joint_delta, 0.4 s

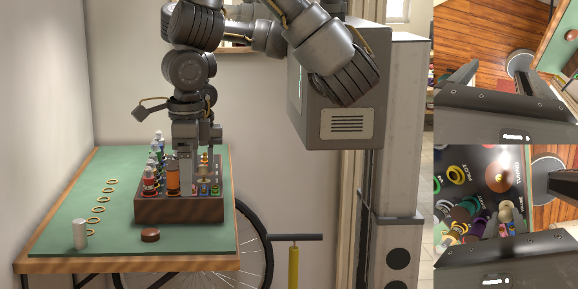R joints 102 15 -115 131 -66 -6 -67, 369 -130 126, 0 0 -100, -100 0 0, 28. L joints 141 -14 137 134 37 18 162, 388 358 273, 0 0 -100, 0 -100 0, 110. Torso joints 802. Base. Camera 336 1381 644, 0 -96 -29, -100 1 -2

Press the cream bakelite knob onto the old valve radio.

R497497499503499495506490 B500500500
